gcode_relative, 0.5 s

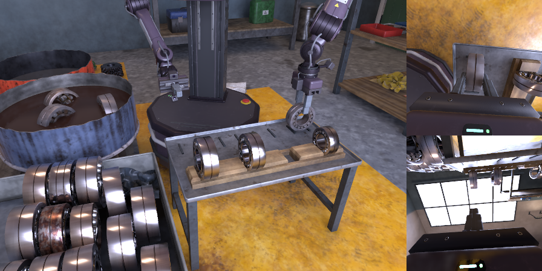R 267 -32 440, 88 47 0, -47 88 0, 0. L 213 403 395, 0 0 -100, 88 48 0, 36. Base. Camera 1224 264 872, -83 -18 -52, -21 98 -1

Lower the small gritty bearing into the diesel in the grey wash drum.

T1 G91 G1 X0.0 Y0.0 Z0.0 A0.0 B0.0 C0.0 S0.4
T2 G91 G1 X0.0 Y0.0 Z0.0 A0.0 B0.0 C0.0 S0.5
